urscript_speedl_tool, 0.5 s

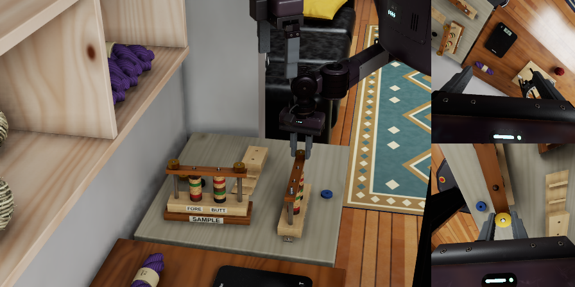R 195 877 1437, 0 100 0, -92 0 40, 27. L 91 428 1022, 0 100 0, 30 0 -95, 110. Base. Camera 1014, -2 50 86, 100 4 0

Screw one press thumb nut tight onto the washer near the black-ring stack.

speedl(in_tool([-0.001, -0.001, 0.000, 0.00, 0.00, 0.73]), a=5) # right
rq_move(255) # right
speedl(in_tool([-0.001, 0.000, 0.000, 0.00, 0.00, 0.00]), a=5) # left
rq_move(0) # left
set_base([0.000, 0.000, 0.000])
